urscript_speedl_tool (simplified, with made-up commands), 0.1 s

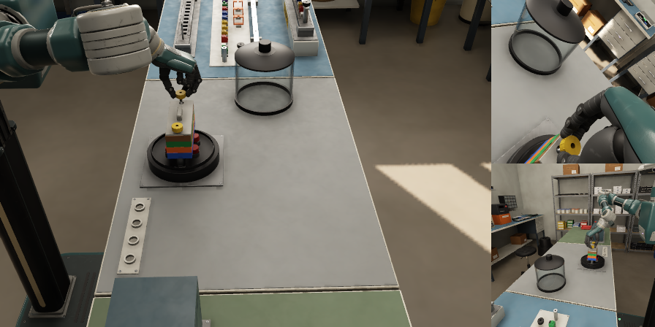R -160 664 1059, 0 100 1, 93 0 37, 15, tips 15 28 124, 23 56 125, 7 61 125, -10 43 56, -22 42 51. Base. Camera 832, 0 65 76, 100 0 0

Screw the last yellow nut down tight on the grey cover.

speedl(in_tool([-0.002, -0.004, 0.027, 0.00, 0.00, 0.00]), a=5)
rq_move(253)
set_thumb([0.000, 0.000, 0.000])
set_index([0.000, 0.000, 0.000])
set_middle([0.000, 0.000, 0.000])
set_ring([0.000, 0.000, 0.000])
set_little([0.000, 0.000, 0.000])
set_base([0.000, 0.000, 0.00])
